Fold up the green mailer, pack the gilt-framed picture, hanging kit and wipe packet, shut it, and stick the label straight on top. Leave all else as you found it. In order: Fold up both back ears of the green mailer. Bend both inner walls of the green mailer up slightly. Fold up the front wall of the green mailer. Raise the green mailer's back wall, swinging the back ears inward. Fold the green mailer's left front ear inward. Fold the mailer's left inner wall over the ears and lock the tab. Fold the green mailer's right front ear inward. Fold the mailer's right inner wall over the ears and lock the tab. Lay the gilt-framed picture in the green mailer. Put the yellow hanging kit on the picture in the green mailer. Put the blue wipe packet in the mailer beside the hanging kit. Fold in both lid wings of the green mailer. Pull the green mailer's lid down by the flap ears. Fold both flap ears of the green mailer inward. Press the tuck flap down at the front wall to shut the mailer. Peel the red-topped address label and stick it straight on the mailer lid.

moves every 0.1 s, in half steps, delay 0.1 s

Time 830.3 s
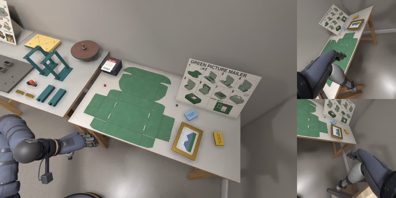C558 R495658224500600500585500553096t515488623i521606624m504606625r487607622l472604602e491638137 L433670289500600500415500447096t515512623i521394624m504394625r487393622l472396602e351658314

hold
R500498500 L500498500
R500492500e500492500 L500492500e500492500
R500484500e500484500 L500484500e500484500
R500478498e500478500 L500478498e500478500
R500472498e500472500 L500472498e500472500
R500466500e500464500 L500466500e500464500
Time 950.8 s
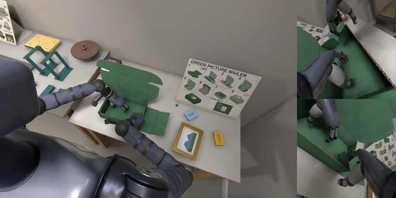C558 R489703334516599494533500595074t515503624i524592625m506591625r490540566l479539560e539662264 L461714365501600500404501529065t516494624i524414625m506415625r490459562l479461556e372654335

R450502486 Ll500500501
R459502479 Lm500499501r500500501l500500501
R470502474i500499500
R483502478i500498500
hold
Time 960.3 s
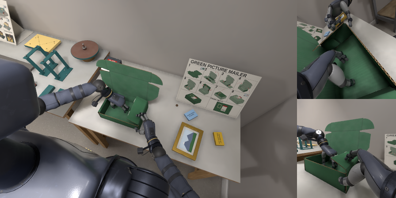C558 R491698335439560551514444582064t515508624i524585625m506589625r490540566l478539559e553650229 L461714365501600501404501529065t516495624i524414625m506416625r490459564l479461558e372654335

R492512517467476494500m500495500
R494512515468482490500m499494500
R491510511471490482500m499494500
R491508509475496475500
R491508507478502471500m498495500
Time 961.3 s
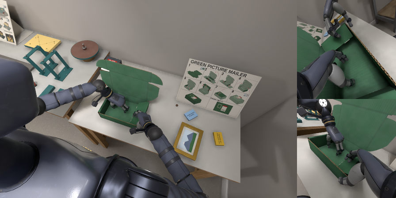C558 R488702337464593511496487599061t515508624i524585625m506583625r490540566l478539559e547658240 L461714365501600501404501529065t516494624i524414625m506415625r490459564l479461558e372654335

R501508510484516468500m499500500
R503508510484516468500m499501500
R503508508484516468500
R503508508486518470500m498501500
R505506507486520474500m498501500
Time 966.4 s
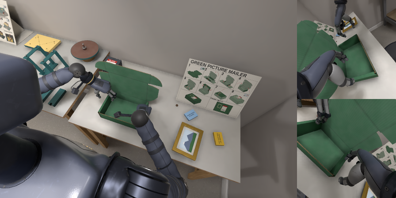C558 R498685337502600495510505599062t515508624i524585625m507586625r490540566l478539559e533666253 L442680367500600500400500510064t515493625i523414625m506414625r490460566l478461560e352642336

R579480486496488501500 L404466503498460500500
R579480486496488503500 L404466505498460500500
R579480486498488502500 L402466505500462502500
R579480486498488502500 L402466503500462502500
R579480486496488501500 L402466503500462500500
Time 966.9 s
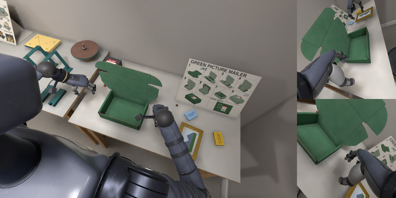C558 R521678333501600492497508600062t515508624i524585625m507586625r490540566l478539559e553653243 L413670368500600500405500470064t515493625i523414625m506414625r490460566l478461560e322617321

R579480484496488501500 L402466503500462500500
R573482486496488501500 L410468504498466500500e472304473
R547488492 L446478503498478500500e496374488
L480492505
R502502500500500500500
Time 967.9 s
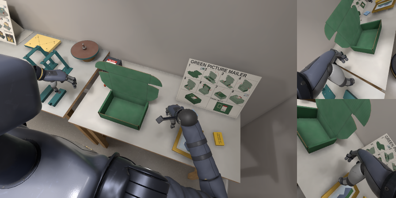C558 R535675330501599490490510599062t515508624i524585625m507586625r490540566l478539559e562643237 L396663368500600500414500448064t515493625i523414625m506414625r490460566l478461560e316582315

R499500496 L499498496
hold
L500498498
hold
hold
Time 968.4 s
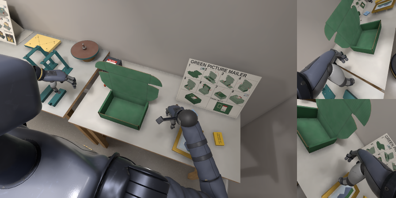C558 R535675329501599490490511599062t515508624i524585625m507586625r490540566l478539559e562642236 L396663368500600500414500448064t515493625i523414625m506414625r490460566l478461560e316581315

R500500500
Rt500499500i500502501m499501500
Rt500493501i499508502m499505501r500499509l500500502
Rt500486500i498513501m499512501r499503531l502497519 L500500498
Rt500483499i497513499m498517500r497539553l498517544
Rt500487498i498511497m498515499r498558544l493553543
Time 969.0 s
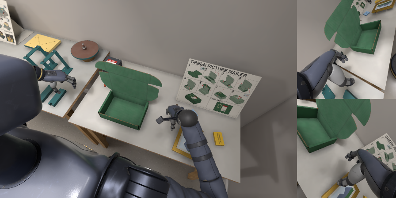C558 R535675329501599490490510599083t515498625i523597626m506594626r489540590l480536572e562642236 L396663368500600500414500448064t515493625i523414625m506414625r490460566l478461560e316581315

Ri499507498r499559519l490563521
Rr500528501l496541500
Rr500514498l500517494
Rl501506497
R502500500t500506501i500497501m500497500r500498499l500494502
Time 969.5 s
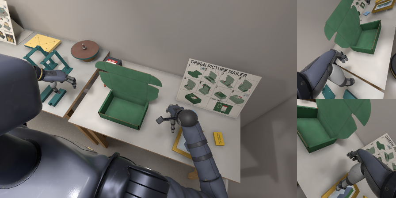C558 R535675329501599490490511599096t515488623i521606624m504606625r488606622l472601604e562642236 L396663368500600500414500448064t515493625i523414625m506414625r490460566l478461560e316581315

R527506503496510501500t500516501i500489501m500488500r500489500l500495503
R559514506492524501500t500516501i500489501m500487500r500488500l500495503
R580518510490532503500t500513500i500488500m500488500r500488500l501491503
R584520509488532504500t500513500i500489500m500488500r500488500
R582518509488532502500t500514500i500488500m500488500r500488500l500490501
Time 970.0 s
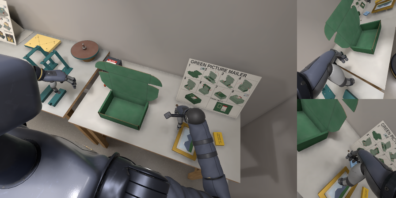C558 R550678330496598483509518598066t515508624i521589625m504589625r488588622l473589609e563641238 L396663368500600500414500448064t515493625i523414625m506414625r490460566l478461560e316581315

R580518510488532500500t500513500i500488500m500488500r500488500l500487500
R580522510490532501500t500504500i500488500m500488500r500488500l500489500
R580528510490530501500t500502500i500495500m500495500r500495500l500495500
R571544507490526499500t500502500i500495500m500495500r500496500l500498500
R557566505492522499500i500497500
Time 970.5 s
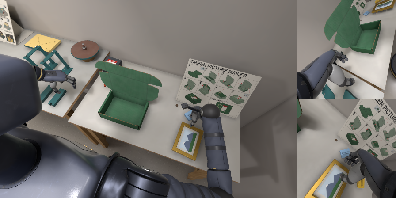C558 R569684332489596475534527590041t515519624i521575626m504575625r488574622l472576609e564641242 L396663368500600500414500448064t515493625i523414625m506414625r490460566l478461560e316581315

R535582503496514501500t500506499i500495499
R512590502t500501500i500499500l500499500
R500564500
R498526498
hold
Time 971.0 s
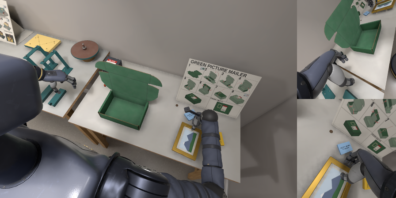C558 R575702333487595473541530586035t515522624i521572625m504572625r488573622l472575609e560647246 L396663368500600500414500448064t515493625i523414625m506414625r490460566l478461560e316581315

hold
hold
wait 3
R498510502
R498522502
R500528502
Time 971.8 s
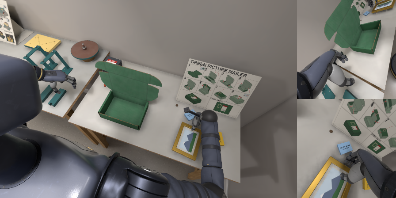C558 R575704333487596474541529586036t515522624i521572626m504572625r488573622l472574609e559648246 L396663367500600500414500448064t515493625i523414625m506414625r490460566l478461560e316581315

R500528502
R501528504
R498526502
R500516500
R500506500
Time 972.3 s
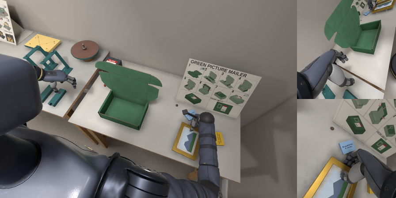C558 R575711334487596473541530586036t515522624i521572626m504572625r488573622l472574609e557650247 L396663368500600500414500448064t515493625i523414625m506414625r490460566l478461560e316581315

hold
hold
Rt500504500i500495500m500496500r500496500l500496500
Rt500505500m500495500r500495500l500495500
Ri500494500m500495500r500495500l500495500
Rt500504500i500494500m500495500r500495500l500495500
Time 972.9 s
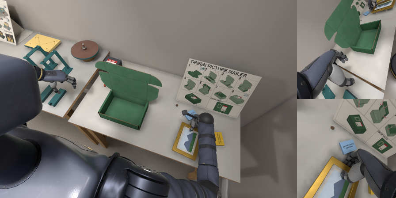C558 R575711334487596474541529586028t515525624i521568626m504568625r488568622l472570609e557650247 L396663368500600499414500448064t515493625i523414625m506414625r490460566l478461560e316581315

Rt500504500i500494500m500495500r500495500l500495500
Rt500504500i500499500m500495500r500495500l500495500
Rt500504500m500501500r500495500l500495500
Rt500507498i500494498m500498499r500494500l500494500
R500502498t502524491i499484495m500493497r500496499
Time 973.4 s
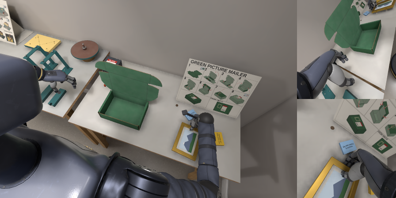C558 R575711334487596474541529587019t515530625i521564626m504564625r488562622l472562609e557650247 L396663368500600499414500448064t515493625i523414625m506414625r490460566l478461560e316581315

R500504498t505538481i499477491m500488495r501493497
Rt506543476i499476489m501488495r501491497
R498504498i499475489r501492497
Rm501488495l500499500
hold
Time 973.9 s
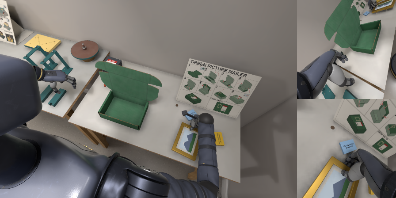C558 R575712334487596474541529587015t516532624i522562625m505562625r488561622l472559609e557650247 L396663368500600500414500448064t515493625i523414625m506414625r490460566l478461560e316581315

R498504498t505541477
hold
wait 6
R498486500
R498472500
R500450502
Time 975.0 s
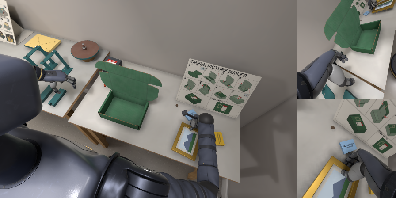C558 R575710334487596474541529587015t517532624i522562625m505562625r488560621l472558609e558649246 L396663368500600499414500448064t515493625i523414625m506414625r490460566l478461560e316581315

R500434502
R500424502
R500420502
R500420500498500500500
R500424500
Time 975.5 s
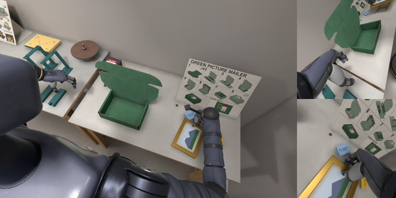C558 R575694334488596474541529587015t518532624i522562625m505562625r488559621l472558609e562645246 L396663368500600499414500448064t515493625i523414625m506414625r490460566l478461560e316581315

R500452500
R500482500t502541477
hold
hold
hold
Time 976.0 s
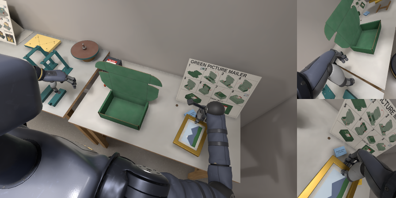C558 R575684334488596474541529587015t518532624i522562625m505562625r488559621l472558609e564642246 L396663368500600499414500448064t515493625i523414625m506414625r490460566l478461560e316581315

hold
R482498500498484502500
R464498503501468504500
R456496504500462502500
R456496502500464502500
R458496502501464504500
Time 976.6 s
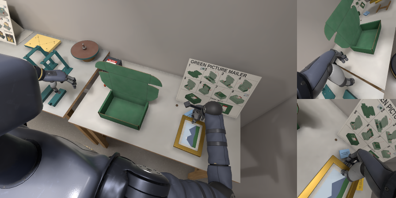C558 R569684334492596472524529593015t517532624i522562625m505562625r488559621l472558609e564641246 L396663368500600499414500448064t515493625i523414625m506414625r490460566l478461560e316581315

R458498502501462504500t501541478i498474489
R458496504500462502500
R456496502500462502500
R456498502501462504500
R458498502503462504500
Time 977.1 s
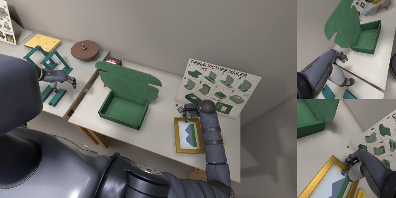C558 R557683335500596472487528595015t517532624i521562625m504562625r488559621l472558609e564641248 L396663368500600499414500448064t515493625i523414625m506414625r490460566l478461560e316581315

R458496502503464504500
R456496502500464502500
R454498502500462502500
R454498504500462502500
R454496504500464502500
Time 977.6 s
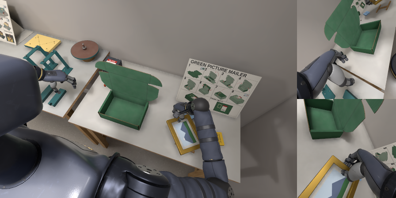C558 R546683336506597475457525587015t517532624i521562626m504562625r488559621l472558609e564642250 L396663368500600500414500448064t515493625i523414625m506414625r490460566l478461560e316581315

R450496505500464502500
R446496505500462502500
R442496506500462502500t500541477
R437496510503464504500
R429496513503464504500
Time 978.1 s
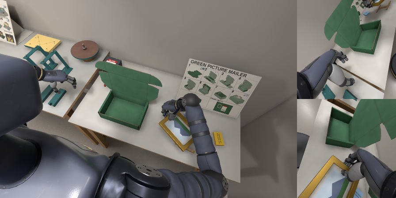C558 R533683337512597480429523567015t516532624i521562625m504562625r488559621l472558609e562644257 L396663368500600500414500448064t515493625i523414625m506414625r490460566l478461560e316581315

R419496517500464502500
R412496520500466502500
R406496524502472502500
R405496529502480502500
R405496531500486502500
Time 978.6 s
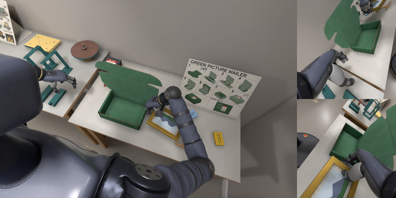C558 R511682342515598487411519542015t516532624i521562625m504562625r488560621l472558609e554649270 L396663368500600499414500448064t515493625i523414625m506414625r490460566l478461560e316581315

R407498530500488502500
R407498530500490502500
R405496531502490502500e439514555
R405496531502490502500
R405496533502490502500
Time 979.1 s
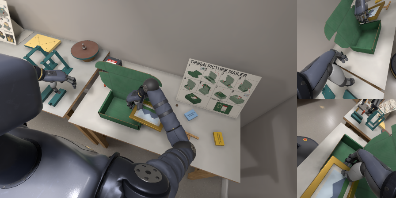C558 R483682352514599489406516530015t516532624i521562625m504562625r488560621l472558609e536653289 L396663368500600499414500448064t515493625i523414625m506414625r490460566l478461560e316581315

R407496532502490502500
R409500530500490502500
R419512531502492502500
R432524531503494504500
R451536527503498504500
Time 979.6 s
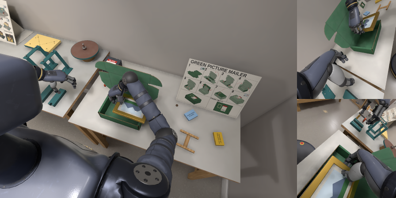C558 R460684361512599492404514522015t516532624i521562625m504562625r488560621l472558609e520652301 L395663368500600499414500448064t515493625i523414625m506414625r490460566l478461560e316581315

R469544522503500504500
R486550514
R497550508502500502500
R504548501
R508546499
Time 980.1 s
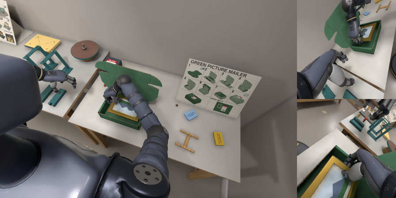C558 R454695365509599493403511522015t516532624i521562625m504562625r488560622l472558609e516654301 L396663368500600499414500448064t515493625i523414625m506414625r490460566l478461560e316581315

R506540497
R504534497
R502528500
R502526500
R500524498
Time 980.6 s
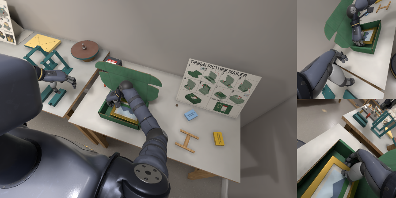C558 R455706365509599493403510522015t516532624i521562626m504562625r488560621l472558609e515656298 L396663368500600499414500448064t515493625i523414625m506414625r490460566l478461560e316581315

R500524498
R500516498
Rt501540479i499473488m500489496r501492497
hold
hold
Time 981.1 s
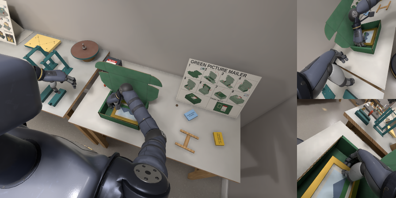C558 R455711365510599493403511522014t515533623i519562626m504562625r488560622l472558609e514657298 L395663368500600499414500448064t515493625i523414625m506414625r490460566l478461560e316581315

R500504500
R500510500
R500508500
R500504500500500502500t503542478i501470487m501486495l501497500
hold
